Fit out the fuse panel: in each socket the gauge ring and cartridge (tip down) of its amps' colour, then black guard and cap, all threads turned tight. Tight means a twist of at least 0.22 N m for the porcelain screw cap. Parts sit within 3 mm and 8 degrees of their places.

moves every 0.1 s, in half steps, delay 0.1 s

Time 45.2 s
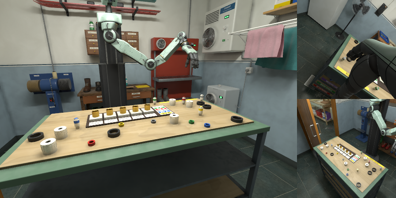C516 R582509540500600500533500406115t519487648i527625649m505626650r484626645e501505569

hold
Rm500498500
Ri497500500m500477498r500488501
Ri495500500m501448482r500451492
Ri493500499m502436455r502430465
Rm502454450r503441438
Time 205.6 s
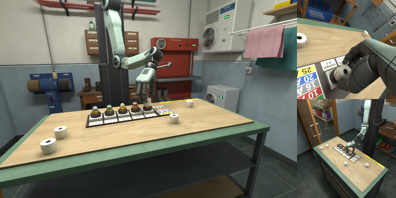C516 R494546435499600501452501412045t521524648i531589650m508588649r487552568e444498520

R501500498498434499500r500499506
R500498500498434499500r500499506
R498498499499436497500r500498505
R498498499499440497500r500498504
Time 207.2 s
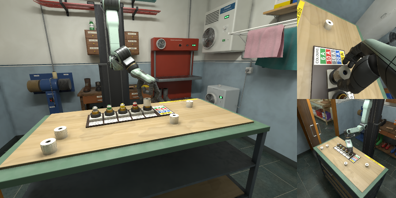C516 R494546434500600499598500481046t520523648i531589650m508589649r487548580e436499518

R498500499502432501500
R500498500502430501500
R500498500502432501500
R501500498502434501500
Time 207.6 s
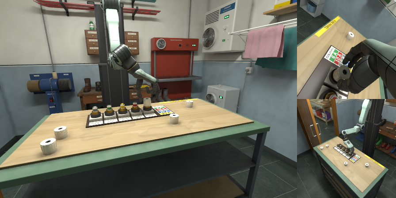C516 R494545434500600499594500533046t520523648i531589650m508589649r487548580e440495503

R501500498502444501500
R500500500502460501500
R499500502502480501500
R499500502499494502500
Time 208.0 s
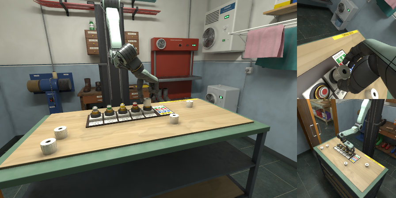C516 R494546434501600500576499565046t520523648i531589650m508589649r487548580e445490491

hold
hold
R500500500500502500500t500502500i500498500m500499500
R500500500500504500500t500505500i500495500m500496500
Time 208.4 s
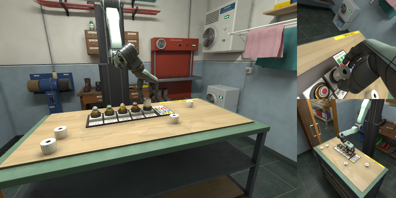C516 R494546434500600500575500566046t520523648i531589650m508589649r487548580e445490491

R500500500500506500500i500495500
Rt499504500i500495500m500496500
R500500500500504500500t499503500i500495500m500496500
R500500500500506500500t500498500i500499500m500496500
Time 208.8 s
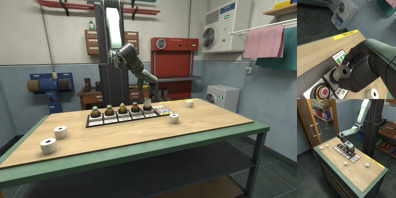C516 R494546434500600500577500564037t520528649i531584650m508584649r487548580e445490491

R500500500500512500500t500498500m500496500
R500500500500522500500t500503500i499497499m500499500
R500500500500542500500t501511498i499493498m500497498r500500498
R498500499500560500500t501515497i499491498m500495498r500500496
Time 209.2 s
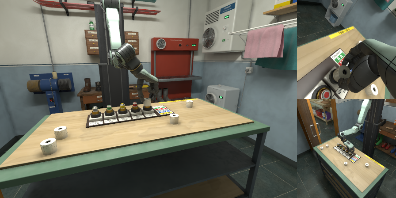C516 R494546434500600500585500552036t519527649i531583650m508582650r487548580e444491494

R498500499500566500500t502515497m500495498
R500500500498568499500t502516497i498490498m500494498r500500496
R500500500498568499500t502517496i498489498m499493498r500500497
R502500501498568499500t502518496r500500497
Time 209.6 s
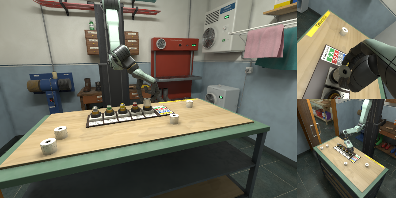C516 R494546434500600500600500503033t519529648i531582650m508581649r487548575e439496507

R502500501500568500500r500501497
R500500500500566500500r500501497
R501500498498564499500
R503500499498562499500r500501497
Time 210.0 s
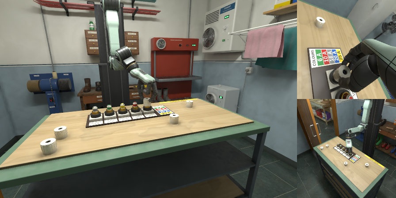C516 R494546434500600501588501453033t518529648i531581650m507580649r487549571e435499521

R502500501499558502500
R501500498499556502500
R501500498498554499500t504519495r500502498
R503500499498554499500
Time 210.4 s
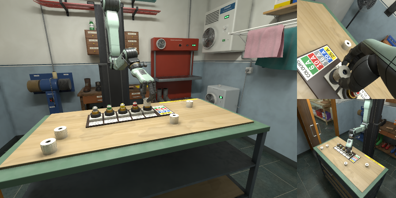C516 R494546434500600500559500419033t518528649i531581650m507580649r487550568e432500530

R503500499500554500500
R503500499500554500500
R503500499499556502500
R503500499501558503500
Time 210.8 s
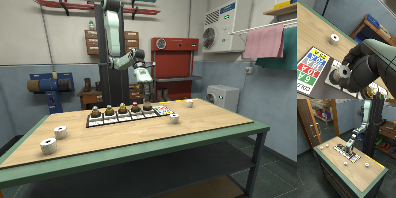C516 R494546434501600500521500402033t519529648i531581650m507580649r487552567e431500532

R503500499502562501500
R503500499502566501500
R504500498502566501500
R504500498502568501500
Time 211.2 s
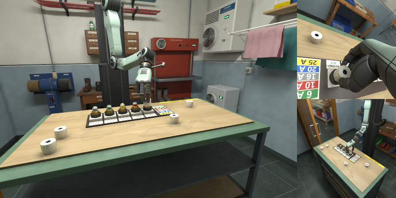C516 R494546434501600500474500404033t518529648i531581650m507580649r487552567e436499527

R503500499502568501500
R503500499502568501500
R502500497502568501500
R502500497503564502500
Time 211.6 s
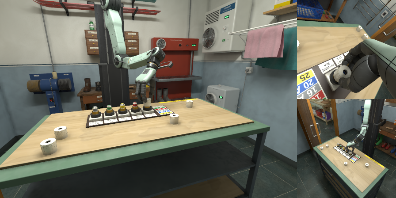C516 R494546434501600499429500429033t518529648i531581650m507580649r487552567e447497518

R504498498503554502500
R502498497502538501500
R501500498502518501500
hold
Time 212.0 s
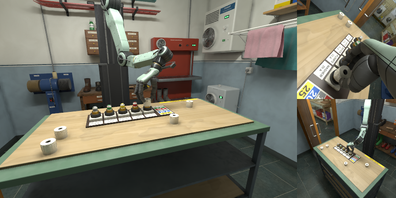C516 R494546434500600499409500458033t517529648i531581650m507581649r487552567e456494510

R501498498
hold
Rt503511498i499494498m500496499
R501500498503498499500t501502500i500499500m500499500
R501500498503496499500t500499500i500501500m500501500
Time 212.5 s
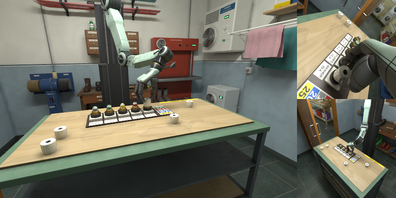C516 R494546434500600499409500458033t517529648i531581650m507581649r487552567e456494509

R501500498502496501500
R501500498502494501500t500499500i500501500m500501500
R502500501502490501500i500501500m500501500
R500500500500478500500t501496500i500504500m500504500
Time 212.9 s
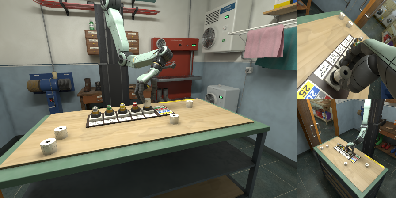C516 R494546434500600500411500455037t517526648i531583650m507583650r487552567e456494509

R500500500501456498500t502495500i500507500m501507500r500498505
R499500502501440498500t502497500r500498506
R499500502500434500500i500503500m501503500r500499506
R499500502500432500500t501501500r500499507
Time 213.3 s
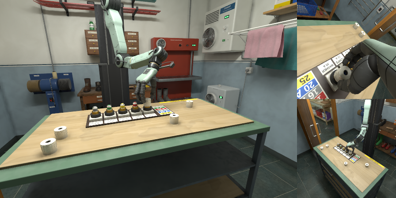C516 R494546434500600500433500426048t519522648i531589650m508590650r487550572e449496515

R499502502498430499500m500499500r500499506
R500502500498432499500r500499505
R499500502500432500500
R497500501500434500500
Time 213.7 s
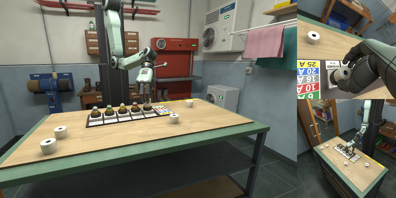C516 R494546434499600500479500402047t519523648i531589650m508589650r487549579e438499525

R498500499499438497500
R500500500499442497500
R500500500500444500500
R497502501500446500500
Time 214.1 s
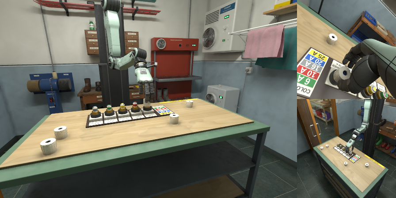C516 R494546434499600500526500404047t519523648i531589650m508589650r487549580e432500531

R498500499501446498500
R500500500501446498500
R500500500500446500500
R500502500500444500500
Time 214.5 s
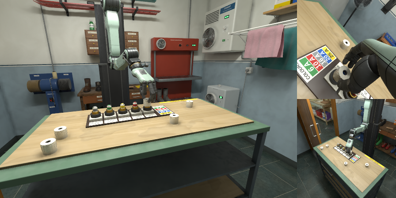C516 R494546434500600500563500423047t519523648i531589650m508589650r487549580e432500530

R500502500501442498500
R498500499500438500500
R498500499500434500500
R501500498502432501500
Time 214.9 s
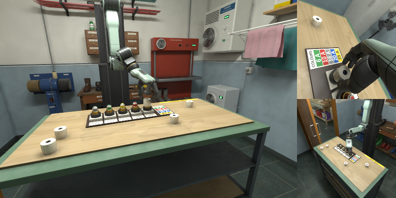C516 R494546434500600499591500459047t519523648i531589650m508589650r487549580e434499523

R500500500502432501500
R500500500502432501500
R498500499502432501500
R498500499502432501500
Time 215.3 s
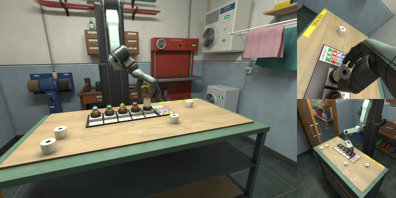C516 R494546434500600499599500511047t519523648i531589650m508589650r487549580e438497509

R500500500502432501500
R502500501502440501500
R500500500501452503500
R499500502501468503500
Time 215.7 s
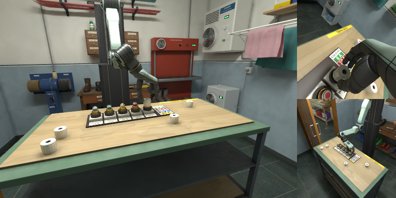C516 R494546434501600500583500556047t519523648i531589650m508589650r487549580e443492495

hold
hold
hold
Ri500498499
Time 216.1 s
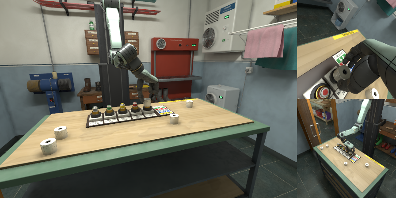C516 R494546434500600500577500563047t519523648i531589650m508589650r487549580e445490491

R501500498500502500500t500503500i500495499m500496500
R501500498500504500500t500504500i500494500m500495500
R500500500500504500500t500504500m500495500
R499500502500504500500t500504500i500496500m500495500
R499500502500504500500t500499500i499499500m500495500
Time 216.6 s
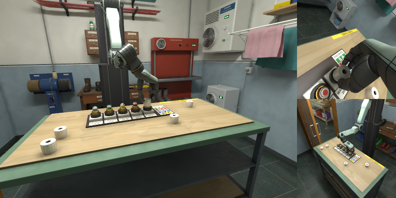C516 R494546434500600500579500562038t519527648i531584650m508584650r487549580e445490492

R500500500500506500500m500495500
R500500500500512500500t501505499i499497499m500499499
R498500499500522500500t501512498i500494499m500496498r500500497
R498500499500542500500t501515498i500493499m500495498
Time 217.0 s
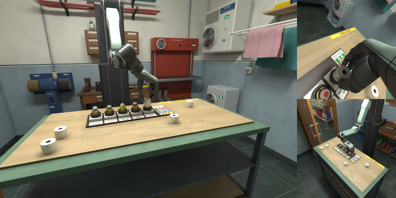C516 R494546434500600500582500557036t519526648i530583650m508581650r487549580e444491493

R500500500500560500500t501513498r500500496
R500500500498566499500t502513497i499492498m500493498r500500497
R500500500498566499500t502515497i498491498r500500497
R500500500498566499500t503517496i498490497m499492497r500500497
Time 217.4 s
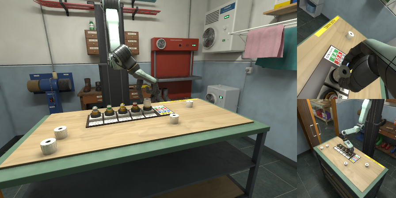C516 R494546434500600500598500520033t519529648i531582650m508581650r487549575e440495504

R502500501500566500500t503518496r500500497
R502500501500566500500r500501497
R500500500498566499500r500501497
R502500501497564501500
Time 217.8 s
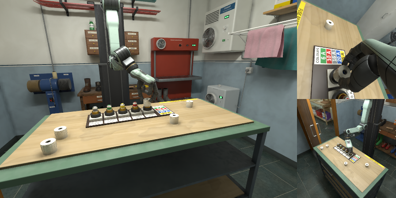C516 R494546434500600501595501469033t519529649i531581650m507580649r487549571e435499519

R502500501497562501500r500501497
R502500501498558499500
R503500499500556500500
R503500499500554500500
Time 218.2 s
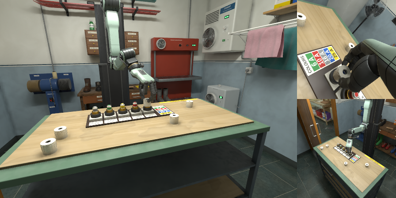C516 R494546434500600500570500429033t518529648i531581650m507580649r487551568e432500529

R503500499500554500500
R503500499499554502500
R503500499499554502500
R503502499500554500500
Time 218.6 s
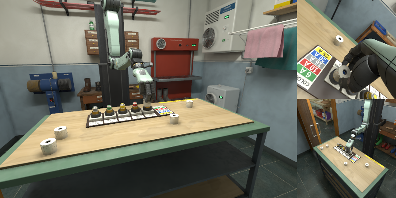C516 R494546434500600500535500406033t518529648i531581649m507580649r487551568e431500531

R503502499500556500500
R503500499499560502500
R503502499501564503500
R504502498502566501500
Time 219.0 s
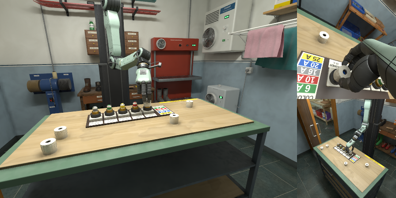C516 R494546434501600500492500400033t518529648i531581649m507580649r487551568e434500528

R504500498502568501500t505519496r500501500
R503500499501568503500
R504502498501568503500
R504502498502568501500
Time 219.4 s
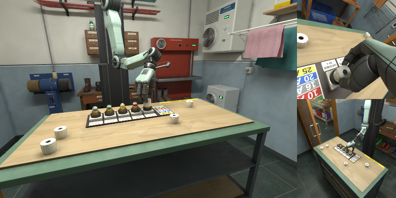C516 R494546434501600499444500417033t518529648i531581649m507580649r487551567e444498520

R504500498502562501500
R504500498503552502500
R502500497503538502500
R502500497502518501500
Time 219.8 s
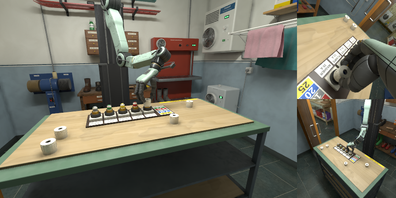C516 R494546434501600499413500451033t518529648i531581649m507580649r487552568e454494511

hold
hold
R500500500500500500500
Rt507519495m501493498
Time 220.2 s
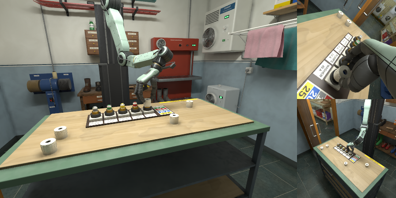C516 R494546434500600499409500458033t517529648i531581649m507580649r487552568e456494509

hold
R501500498
Rt504513498i499493499m500495499
R502500497502498501500t500504500i500498500m500498500
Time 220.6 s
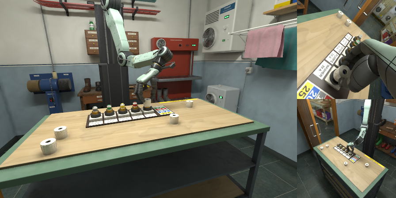C516 R494546435501600499409500459033t519529648i531581649m508580649r487552568e456494510

R503502495503496502500t499500500i500500499m499500500
R503502495502496501500t500499500i500500499m500501500
R502502497502494501500i500501500
R501502498502490501500t501500500m500501500
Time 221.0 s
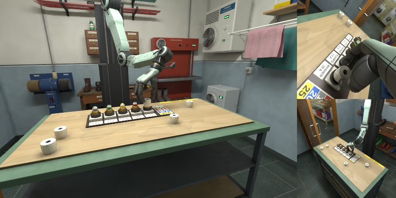C516 R494546434500600499410500457036t517527649i531582649m507582650r487552568e456494509

R500500500502482501500t501497499i500504500m500503499
R502500501500462500500t501495499i500505500m500507499r500498504
R502500501500442500500t501496500i500505500m501507500r500497507
R499500502500434500500t501499501m501504501r500497508
